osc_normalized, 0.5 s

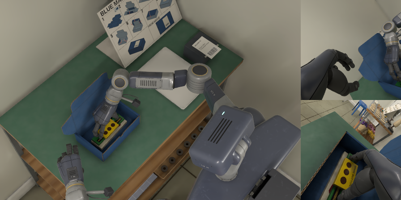R 558 -10 49, 0 0 -100, -5 100 0, 96, tips 15 -9 124, 24 101 126, 6 102 125, -10 40 66, -21 39 60. L 485 212 236, 59 -39 -71, -59 38 -71, 36, tips 15 -22 124, 23 -72 125, 6 -72 125, -10 -40 67, -21 -39 60. Base. Camera -93 506 1604, 33 -40 -85, -75 -66 2

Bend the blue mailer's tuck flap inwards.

[-0.057, -0.049, 0.259, 0.007, -0.117, -0.097, -1.00, 0.000, 0.000, 0.000, 0.000, 0.000, 0.000, 0.000, 0.000, 0.000, 0.000, 0.000, 0.000, 0.000, 0.000, 0.000, 0.000, 0.000, 0.000, 0.000, 0.000, 0.000, 0.26, 0.000, 0.000, 0.000, 0.000, 0.000, 0.000, 0.000, 0.000, 0.000, 0.000, 0.000, 0.000, 0.000, 0.000, 0.000, 0.000, 0.000, 0.000]
